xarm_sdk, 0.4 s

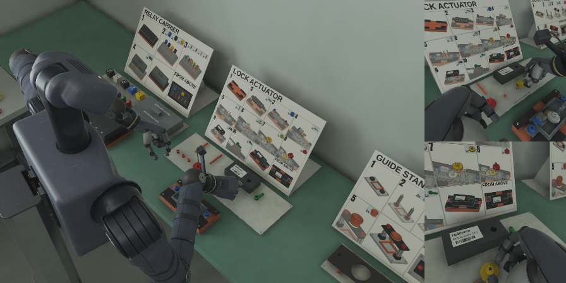R 510 30 33, 27 37 -89, 81 -59 0, 10, tips 18 29 106, 17 64 108, 7 43 74, -10 40 66, -21 39 59. L 365 219 122, -11 -58 -81, -98 18 0, 14, tips 15 -26 125, 15 -67 126, 7 -44 74, -10 -40 66, -21 -39 60. Camera -113 -804 1388, 38 56 -73, 82 -57 -1
right.set_servo_cartesian([509.9, 29.6, 32.9, -179.7, -27.1, 53.7])
right.set_gripper_position(87)
right.move_thumb(17.8, 29.1, 106.3)
right.move_index(17.5, 64.5, 108.0)
right.move_middle(6.6, 43.3, 74.0)
right.move_ring(-9.6, 40.0, 65.8)
right.move_little(-21.1, 39.2, 59.5)
left.set_servo_cartesian([364.6, 219.4, 122.2, 179.9, -36.1, -100.1])
left.set_gripper_position(123)
left.move_thumb(15.4, -26.4, 124.6)
left.move_index(15.2, -67.2, 125.6)
left.move_middle(6.6, -43.5, 73.8)
left.move_ring(-9.8, -40.0, 66.2)
left.move_little(-21.1, -39.1, 59.6)

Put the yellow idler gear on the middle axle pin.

right.set_servo_cartesian([520.2, 31.5, 11.4, -179.7, -27.1, 53.7])
right.move_thumb(17.8, 28.7, 106.5)
right.move_index(17.4, 64.2, 107.9)
right.move_middle(6.5, 43.4, 74.2)
right.move_ring(-9.7, 40.0, 65.8)
right.move_little(-20.9, 39.1, 59.5)
left.set_servo_cartesian([364.4, 219.2, 121.9, 179.9, -36.1, -100.1])
left.set_gripper_position(119)
left.move_thumb(15.7, -26.8, 124.7)
left.move_index(15.1, -67.0, 125.5)
left.move_middle(6.5, -43.7, 73.4)
left.move_ring(-9.8, -40.1, 66.2)
left.move_little(-20.8, -39.0, 59.7)
